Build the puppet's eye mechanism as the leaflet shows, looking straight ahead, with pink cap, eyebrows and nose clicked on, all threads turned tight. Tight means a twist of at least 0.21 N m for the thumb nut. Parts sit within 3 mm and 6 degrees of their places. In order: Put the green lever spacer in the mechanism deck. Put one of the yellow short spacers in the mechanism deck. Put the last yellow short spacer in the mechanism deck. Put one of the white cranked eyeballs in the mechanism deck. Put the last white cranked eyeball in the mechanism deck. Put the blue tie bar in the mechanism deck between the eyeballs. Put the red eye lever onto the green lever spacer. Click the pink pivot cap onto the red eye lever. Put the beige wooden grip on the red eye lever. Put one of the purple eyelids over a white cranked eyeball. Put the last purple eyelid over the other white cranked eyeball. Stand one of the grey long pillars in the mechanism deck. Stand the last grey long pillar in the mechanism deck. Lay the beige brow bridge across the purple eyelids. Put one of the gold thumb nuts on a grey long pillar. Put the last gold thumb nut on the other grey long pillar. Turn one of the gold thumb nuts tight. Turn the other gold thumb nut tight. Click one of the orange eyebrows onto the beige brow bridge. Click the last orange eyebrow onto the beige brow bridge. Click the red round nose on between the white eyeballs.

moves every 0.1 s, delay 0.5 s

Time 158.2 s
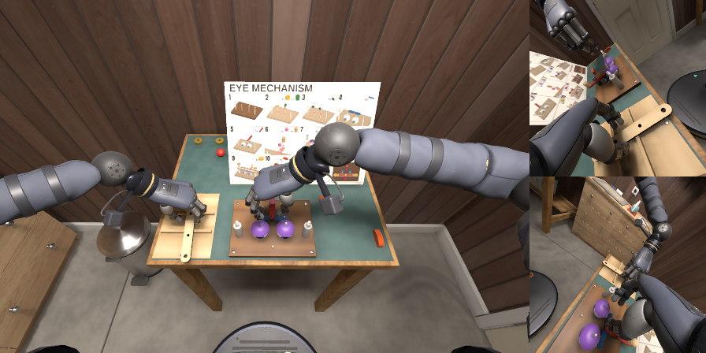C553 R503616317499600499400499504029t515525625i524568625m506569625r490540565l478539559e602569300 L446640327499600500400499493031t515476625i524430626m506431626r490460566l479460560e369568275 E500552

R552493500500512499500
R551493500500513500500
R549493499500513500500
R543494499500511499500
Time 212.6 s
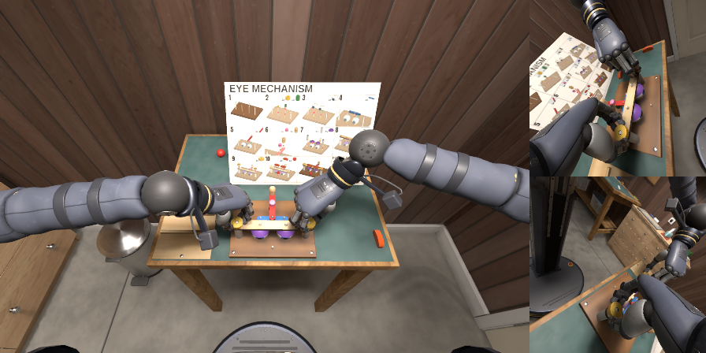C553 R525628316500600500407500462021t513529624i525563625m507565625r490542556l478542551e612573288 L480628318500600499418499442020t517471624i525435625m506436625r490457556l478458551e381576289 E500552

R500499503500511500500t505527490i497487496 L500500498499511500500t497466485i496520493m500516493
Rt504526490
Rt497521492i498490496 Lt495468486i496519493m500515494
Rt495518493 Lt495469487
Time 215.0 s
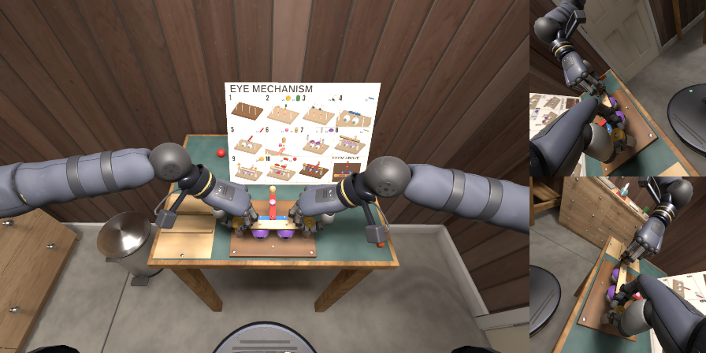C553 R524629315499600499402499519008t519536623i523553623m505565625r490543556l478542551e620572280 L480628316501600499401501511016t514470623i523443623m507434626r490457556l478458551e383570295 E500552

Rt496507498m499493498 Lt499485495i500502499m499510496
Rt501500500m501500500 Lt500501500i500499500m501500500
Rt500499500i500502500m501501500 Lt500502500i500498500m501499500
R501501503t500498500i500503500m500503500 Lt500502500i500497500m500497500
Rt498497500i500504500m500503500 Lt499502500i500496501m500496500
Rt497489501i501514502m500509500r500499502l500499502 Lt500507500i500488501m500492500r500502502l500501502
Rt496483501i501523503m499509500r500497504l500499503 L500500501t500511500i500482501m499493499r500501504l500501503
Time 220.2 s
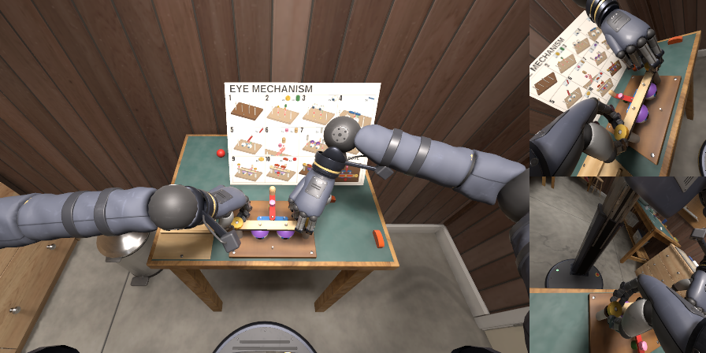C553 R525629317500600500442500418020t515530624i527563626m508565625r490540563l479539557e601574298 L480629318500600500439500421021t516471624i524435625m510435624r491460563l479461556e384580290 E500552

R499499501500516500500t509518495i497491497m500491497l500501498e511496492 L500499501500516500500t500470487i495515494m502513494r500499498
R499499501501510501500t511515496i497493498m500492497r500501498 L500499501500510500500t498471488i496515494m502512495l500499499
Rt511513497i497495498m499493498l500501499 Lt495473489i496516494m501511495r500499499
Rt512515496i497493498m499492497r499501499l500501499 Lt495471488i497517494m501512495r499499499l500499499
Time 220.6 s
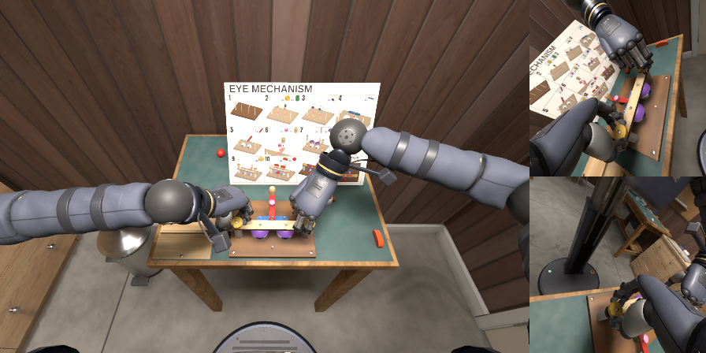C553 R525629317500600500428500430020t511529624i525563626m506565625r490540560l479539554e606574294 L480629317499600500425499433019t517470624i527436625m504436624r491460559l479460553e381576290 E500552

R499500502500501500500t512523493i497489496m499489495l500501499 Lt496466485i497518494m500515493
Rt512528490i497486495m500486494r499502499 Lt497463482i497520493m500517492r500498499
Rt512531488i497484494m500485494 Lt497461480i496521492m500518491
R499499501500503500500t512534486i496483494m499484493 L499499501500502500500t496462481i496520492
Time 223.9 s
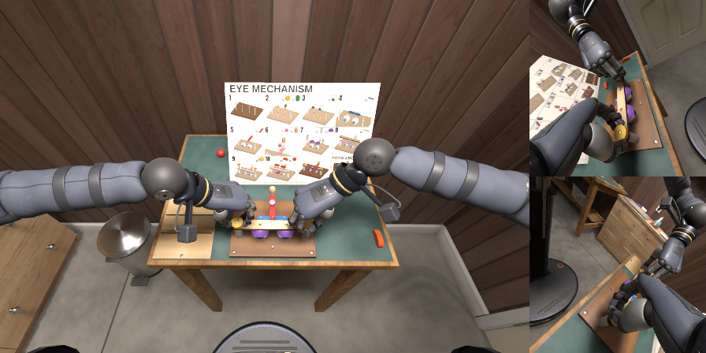C553 R523628314500600498403499476006t523541621i524561625m506563624r490543558l478541553e615573286 L480628318500600500405500469024t515472624i525433626m505434626r490457556l478458551e381569292 E500552

Rt487476499l501500501 Lm501499500r500501506l501502505
Rt501503500 Ll500500503
Rt505513501 Li500501500m500502500r500499503l500500503
Rt506514501 Lr500500502
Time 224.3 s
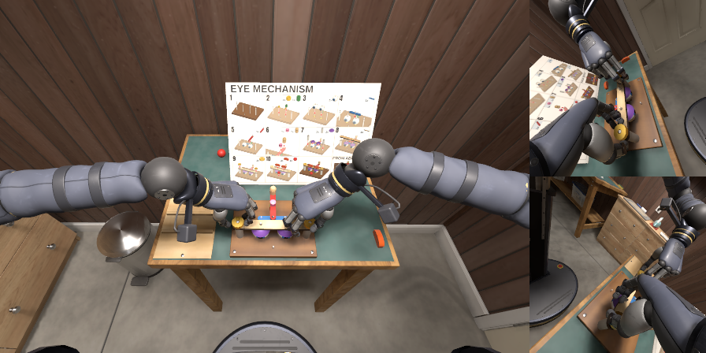C553 R523628314500600498403499476026t522535622i524576625m506576625r490541565l478540557e615573286 L480628318500600500405500470032t514476624i525429626m505429625r490458556l478458551e381569292 E500552

Rt503508500 L500500500r500500502l500500502
hold
Lr500500501
Lt501500500l501500501
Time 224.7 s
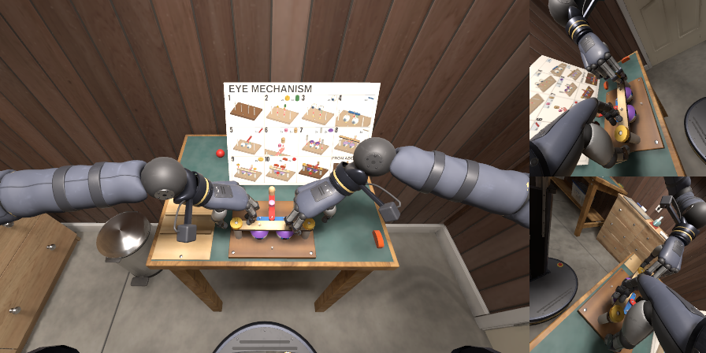C553 R524628315500600499403499477055t510506624i524576625m506576625r490540566l479540559e615573285 L480628318500600500405499470043t514482624i524424626m507424625r490459563l478461557e380569291 E500552

hold
hold
hold
hold
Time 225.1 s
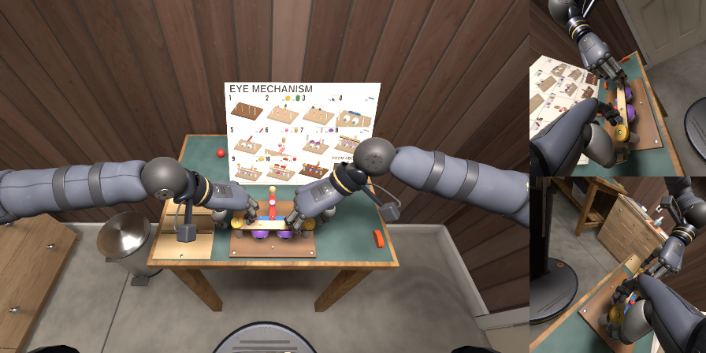C553 R524628315500600499403500476044t514517624i524576625m506576625r490540566l479540559e615573285 L480628318500600500405500470043t514482624i524424626m506424625r490459565l478461559e380569292 E500552

hold
hold
R501496502501496500500
R503489507501490500500
R503489508501478500500
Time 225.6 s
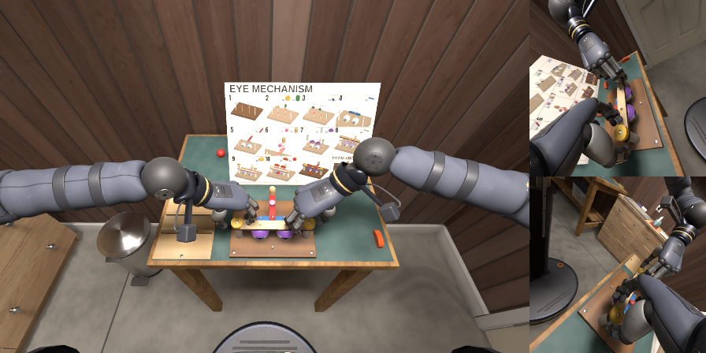C553 R524628315500600499403500476043t514518624i524576625m506576625r490540566l479540559e615573285 L480628318500600500405499470043t515482624i524424626m506424625r490459566l479461560e380569292 E500552

R501496504500465500500
R499504501500468500500
R499510501500481500500
R500510499
R501504499500498500500
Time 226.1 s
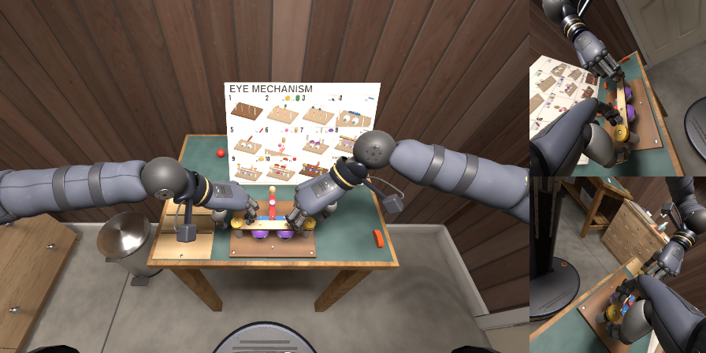C553 R525626317500600500406500466043t514518624i524576625m506576625r490540566l479540559e614572287 L480628318500600500405499470043t515482624i524424626m506424625r490459566l479461560e380569292 E500552

hold
hold
R499500500
R499501500500501499500
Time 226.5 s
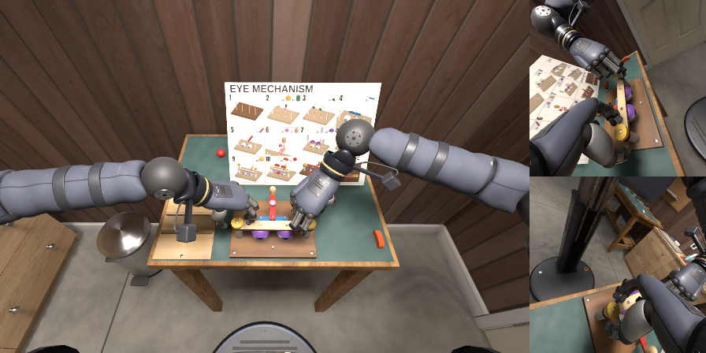C553 R525628317500600500425500434043t514518624i524576625m506576625r490540566l479540559e606575294 L480628318500600500405500470043t515482624i524424626m506424625r490459566l479461560e381569291 E500552

R499502501
hold
hold
hold
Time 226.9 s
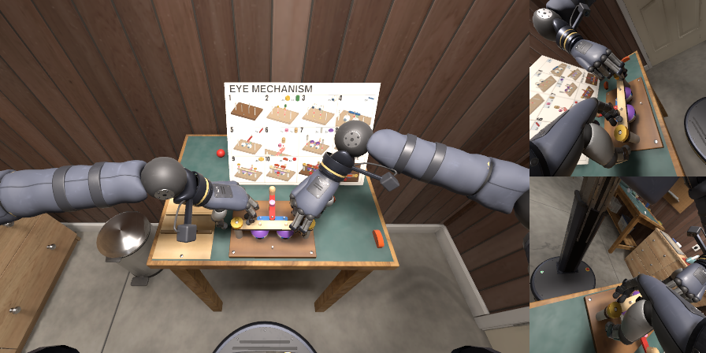C553 R525628317500600500426500433043t514518624i524576625m506576625r490540566l479540559e606575294 L480628318500600500405500470043t515482624i524424626m506424625r490459566l479461560e380569292 E500552

hold
hold
R501501500
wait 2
Rt501503500i500496500m500496500
Rt501511500i500488500m500488500
Ri500488500m500488500
Rt500510500i500495500m500492500
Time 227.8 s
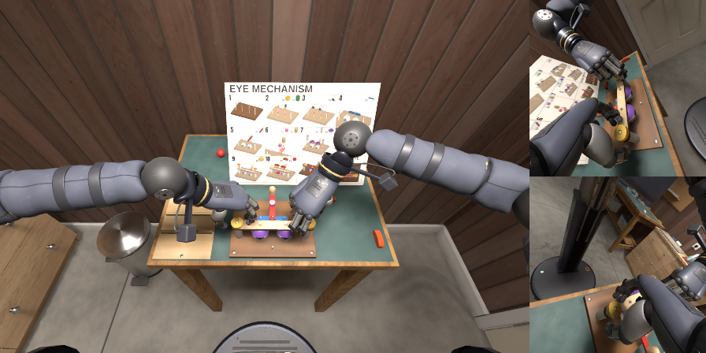C553 R524629317500600500425500434043t514518624i524576625m506576625r490540566l479540559e606575294 L480628318500600500405500470043t515482624i524424626m506424625r490459566l479461560e381569292 E500552

Rt500499500i500499500m500498499
Rt502519494i498490497m500489495r500500499l500500499
Rt504538483i497480492m499480491r500500497l500500498
Rt507548472i496472487m499476488l501500497
Rt506544476i496473489m499479490r500500497
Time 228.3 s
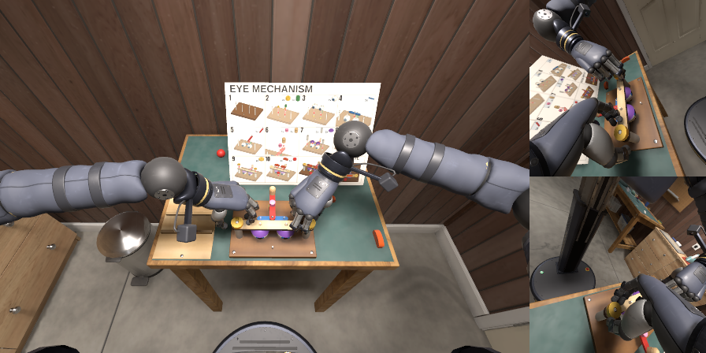C553 R524629317500600500425500434028t515525624i524566626m506570626r490540566l479540559e606575294 L480628318500600500405500470043t515482624i524424626m506424625r490459566l479461560e381569292 E500552

Rt505538481i497476490m498481491r500500497l501501498
Rt504535484i498478492m497484493l500500498
Rt505538481i497476491m499482492r500500497l500500498
Rt504532486i496480493m500485494l500500498
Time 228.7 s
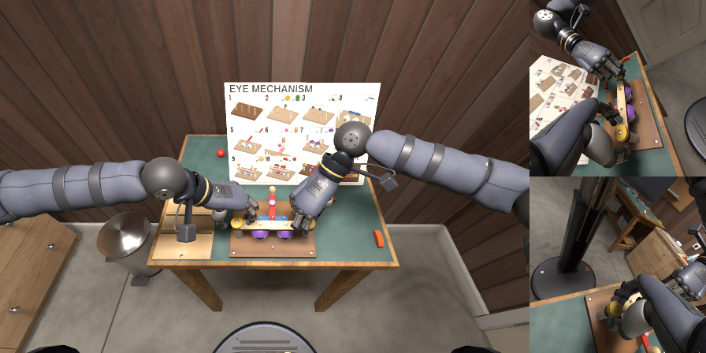C553 R524629317500600500425500434020t515530623i524565625m507565624r490540563l479540557e606575294 L480628318500600500405499470043t515482624i524424626m506424625r490459566l479461560e380569292 E500552

Rt504530487i495481493r500501497l500501498
R499500500500501500500l500501498
R499500500500507500500t503527490i496483494m499487495r500501498
R500500500501513500500t504530487i496481493m499486494r500501498l500501499e509496493
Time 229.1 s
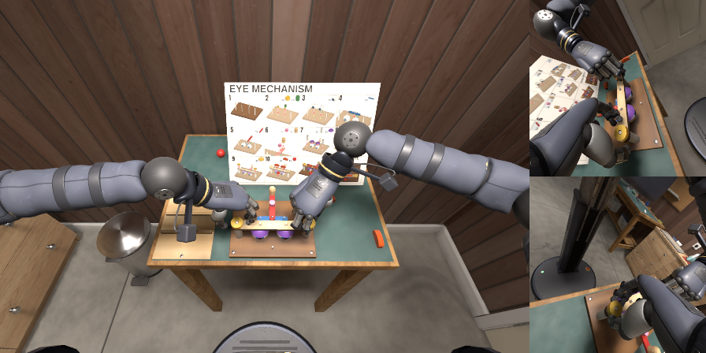C553 R524629317500600500425500434020t515530623i525565625m506565624r490540561l479540554e606575294 L480628318500600500405499470043t515482624i524424626m506424625r490459566l479461560e380569292 E500552

R499500500501516500500t506534485i496479492m499484493l500501499
R499500501500517500500t508537483i496478492m500482492r500501499
R499500502500517501500t510538481i496478491m500481491r500502499
R499500502500516501500t511538482
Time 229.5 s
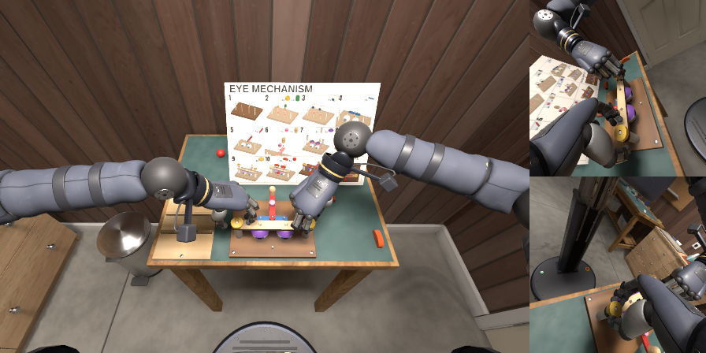C553 R524629317501600500422500437021t514529623i525564625m506565624r490541558l478541552e606575294 L480628318500600500405499470043t515482624i524424626m506424625r490459566l479461560e380569292 E500552

R499500501500511500500t512536483i494481492m498482491
R499500502t513534485i494482493m498482492
Rt515533486i495484493m498483492
Rt516531487i496484494m498484493
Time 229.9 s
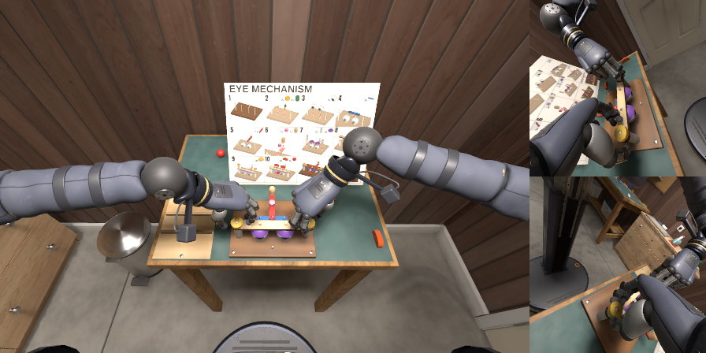C553 R524629317500600500410500456019t510529623i526562625m507565625r490542556l478542551e611574290 L480628318500600500405499470043t515482624i524424626m506424625r490459566l479461560e380569292 E500552

R499500503501502500500t516530488i496484494m498485494
R499500503501508500500t516530488
R499500502501514500500
R499500501500517500500t515530488
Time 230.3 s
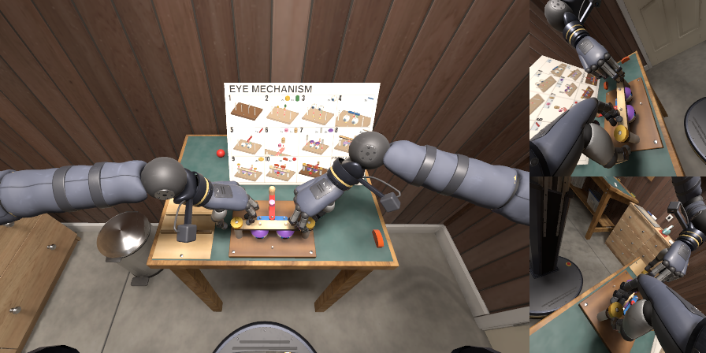C553 R524629317500600499407500464020t508529623i525562625m507565624r490543556l478542551e612574288 L480628318499600500405499470043t515482624i524424626m506424625r490459566l479461560e380569292 E500552

R499500502500517500500
R499500502501512500500t519530488m500486494
Rt513530488
Rt502530487i496482492m500483492
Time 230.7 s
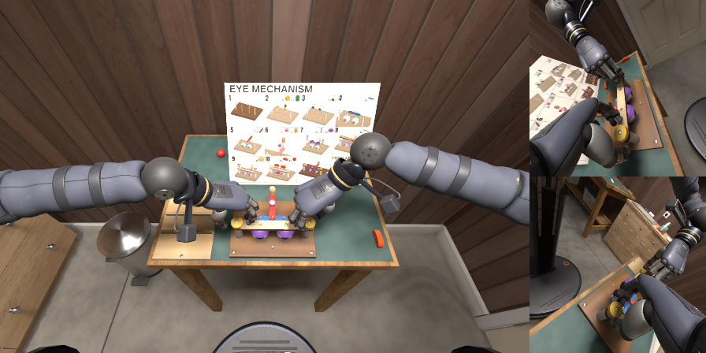C553 R525629317501600500404500473020t509529623i525563625m505565624r490543556l478542551e614574286 L480628318500600500405500470043t515482624i524424626m506424625r490459566l479461560e380569292 E500552

Rt491520490i498486494m500485493
R501501501500500500500t490511496i498486495m500485495
Rt490508497
Rt491510496i498485495m500486495
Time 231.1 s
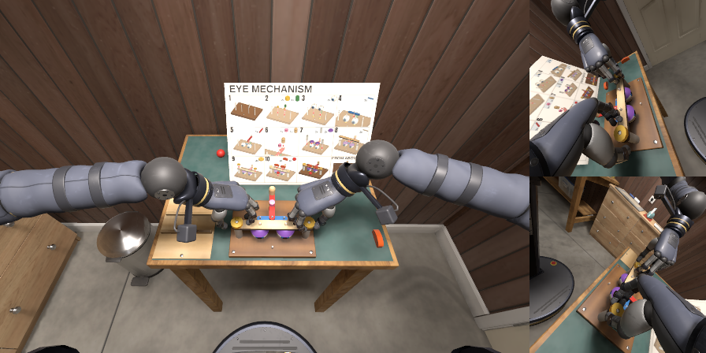C553 R524629316500600499401500487012t527535622i524561625m505565624r490543556l478542551e616573285 L480628318500600500405500470043t515482624i524424626m506424625r490459566l479461560e380569292 E500552

Rt492512494i499485494m500486493
Rt494512494i499485494m500486493
Rt494505498i500491497m501492496r500499502l501499501
Rt491486504i501507501m501506500r500497503l500500503
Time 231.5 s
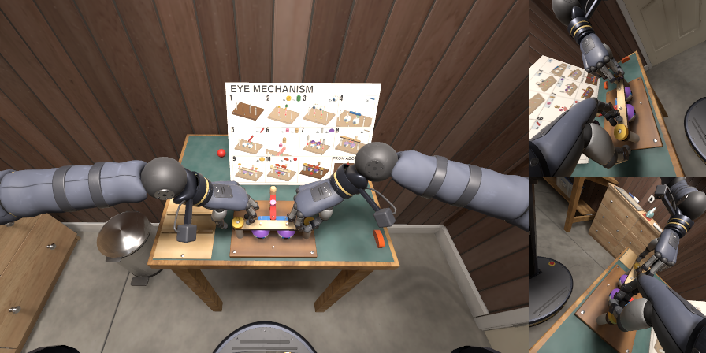C553 R523629316500600500401500487000t528552616i522555623m505558623r490543556l478542551e616574284 L480628318500600500405500470043t515482624i524424626m506424625r490459566l479461560e381569292 E500552

Rt489469506i501521502m501517501r500498508l501497506
Rt488464506i501522502m501519502r500499505l501498507
Rt485459506r500500503
Rt483458505r500500502l500500502
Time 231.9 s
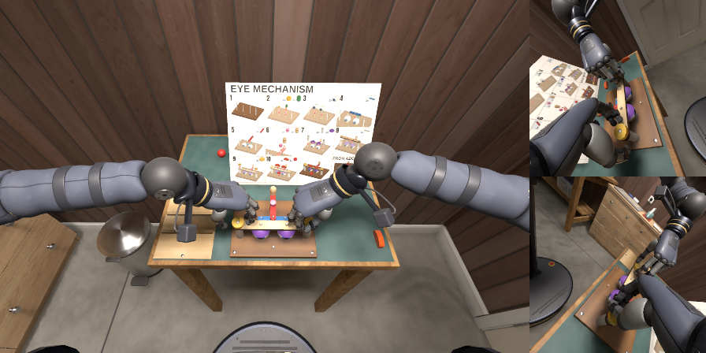C553 R523629316500600500401500487000t528551618i522554624m505556623r490543556l478542551e616574284 L480628318500600500405500470043t515482624i524424626m506424625r490459566l479461560e381569292 E500552

Rt481461503i500501500m500501500l500500501
Rt480461502r500500502l500500501
Rt494493500r500500502
R501502500t505513501i500499499
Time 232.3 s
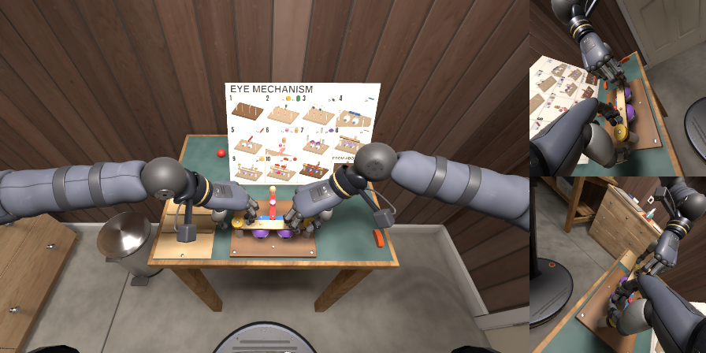C553 R523629315500600499401500487017t526542618i524574626m506574625r490540563l479539558e616574285 L480628318500600500405500470043t515482624i524424626m506424625r490459566l479461560e381569293 E500552

Rt508518502m499498500
Rt506513501
hold
hold
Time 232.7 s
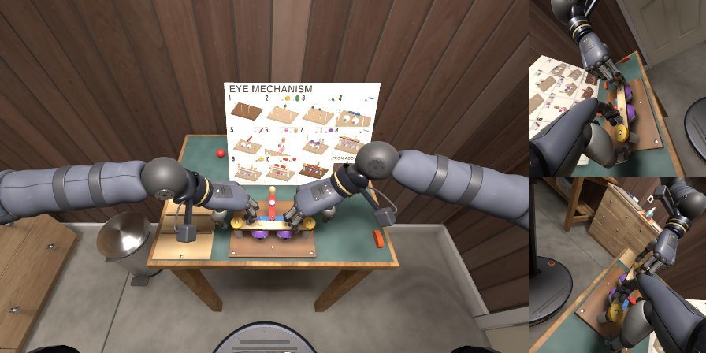C553 R523629316500600500401500487063t507499622i524577626m507577625r490540565l479539559e615574284 L480628318499600500405499470043t515482624i524424626m506424625r490459566l479461560e380569291 E500552

R502496502500497500500
R503489504500491499500m500499501
R502489504500479499500
R500495502500468500500
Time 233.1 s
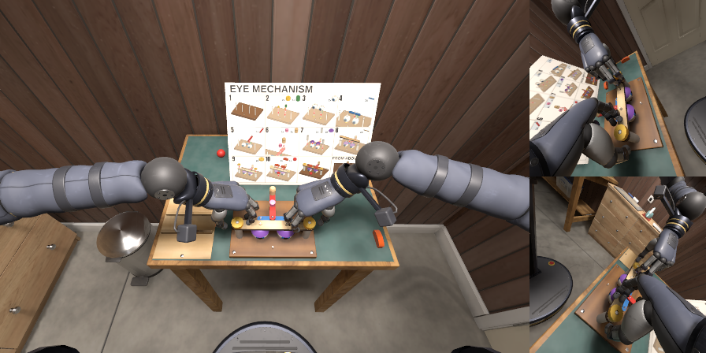C553 R524629316500600500401500487045t514516624i524576625m506576625r490540566l479539560e616574284 L480628318500600500405500470043t515482624i524424626m506424625r490459566l479461560e381569292 E500552

R499500501500465500500
R499502500500468500500
R500506500500478500500
R500510500500489500500
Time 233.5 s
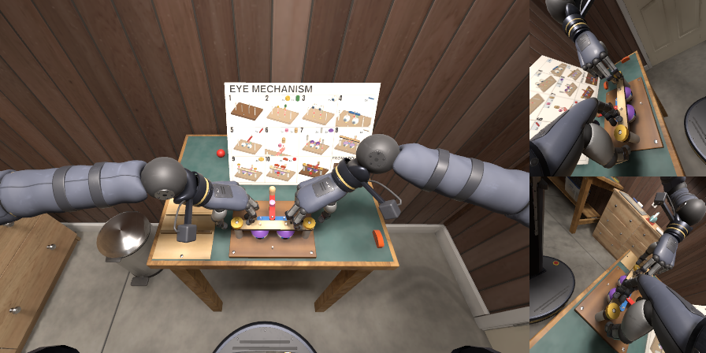C553 R524626317501600500403501478043t515517625i524576625m506575625r490540566l479539560e615573285 L480628318500600500405499470043t515482624i524424626m506424625r490459566l479461560e380569292 E500552

R501509499500496499500
R501504499
hold
Rm500501500
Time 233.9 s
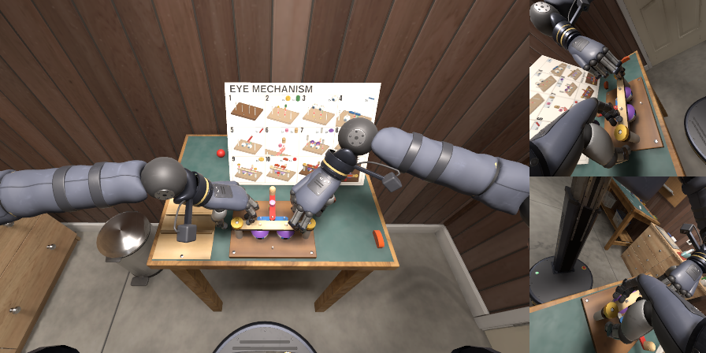C553 R524626317500600500424500435043t515518625i524576625m506575626r490540566l479539560e607574293 L480628318500600500405500470043t515482624i524424626m506424625r490459566l479461560e381569291 E500552

Rt500503500i500498500m500497500
R501501500500504500500t500511500i500490500m500489500
R500501500500508500500t500512500i500488500m500488500e506497496
R501501500500507500500t500508500i500492500m500493500
Rt501507498i499500499m500496498r500500499l500500499
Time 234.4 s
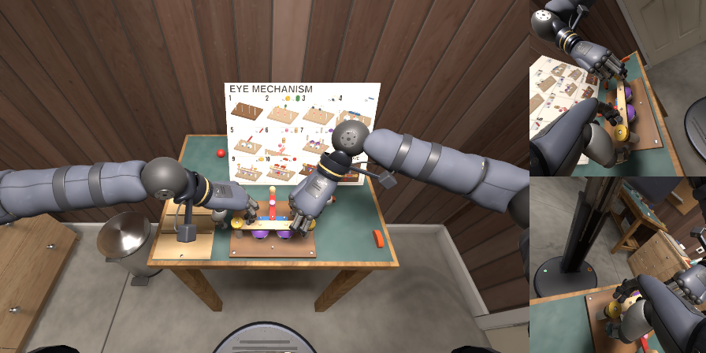C553 R524629317501600500428501431043t515518625i524576625m506575625r490540566l479539560e605576295 L480628318500600500405500470043t515482624i524424626m506424625r490459566l479461560e381569292 E500552

Rt504526490i498491496m499491495r500500497l500500498
Rt506542477i497480491m499482490l501500497
R499500500t506541478i497478492r500500497
R498499500500501500500t507543475i497476490m499480490r500500497l501501497
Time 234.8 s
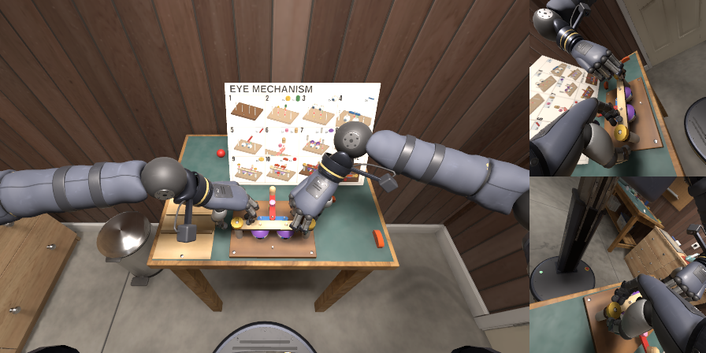C553 R524629317500600500424500436028t514525625i524566625m507570626r490540566l479539560e606575294 L480628318500600500405500470043t515482624i524424626m506424625r490459566l479461560e381569292 E500552

R498499500500506500500
R498499500500512500500t507542475r500500497l500500498
R498499499500516500500m501481491r500500497l500500498
R498499499501517500500
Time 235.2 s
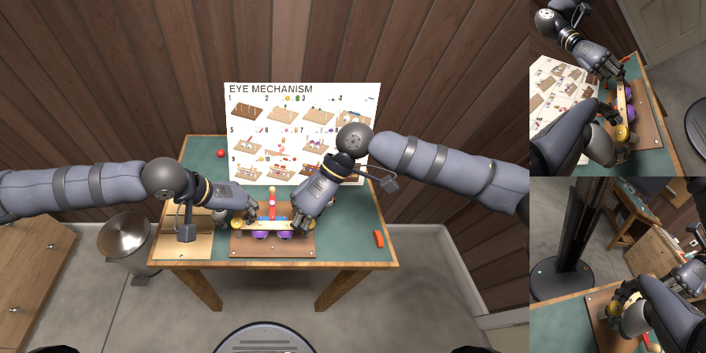C553 R525629317500600500423500437020t514531623i524567624m506566624r490540563l479539557e606575293 L480628318500600500405499470043t515482624i524424626m506424625r490459566l479461560e380569291 E500552

R498499500501517500500r499501498l500501498
R498499500500517501500
R498499500500512501500
R498499500t514541476i495477490r500501499l500501499
